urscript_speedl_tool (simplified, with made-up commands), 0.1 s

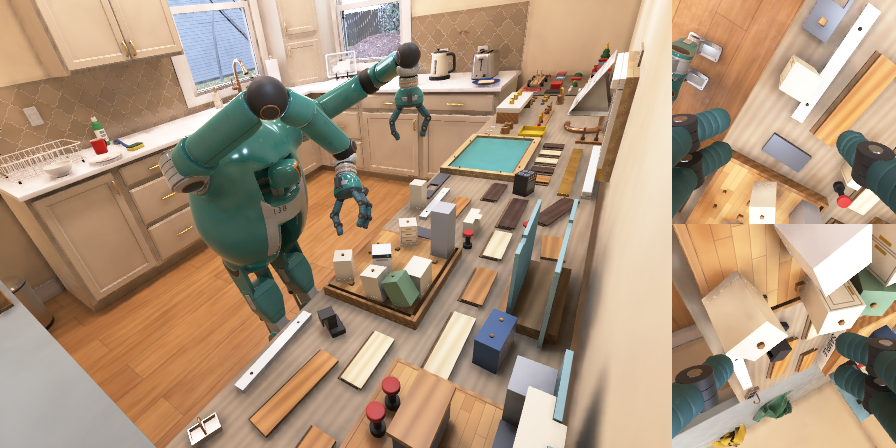R -25 487 804, -2 67 -74, 78 -46 -43, 63, tips 0 -41 145, 12 40 147, -12 40 146. L 198 360 1142, 0 100 -1, 99 0 -11, 66, tips 0 42 145, 12 -41 146, -12 -41 146. Base. Camera 639, -7 51 86, 99 13 0

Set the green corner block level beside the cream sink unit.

right: speedl(in_tool([0.030, 0.035, -0.007, 0.40, 0.52, 1.18]), a=5)
right: rq_move(125)
right: set_thumb([0.000, 0.000, 0.000])
right: set_index([0.000, 0.000, 0.000])
right: set_middle([0.000, 0.000, 0.000])
left: speedl(in_tool([0.000, 0.000, 0.000, 0.00, 0.00, 0.00]), a=5)
left: rq_move(122)
left: set_thumb([0.000, 0.000, 0.000])
left: set_index([0.000, 0.000, 0.000])
left: set_middle([0.000, 0.000, 0.000])
set_base([0.000, 0.000, 0.00])
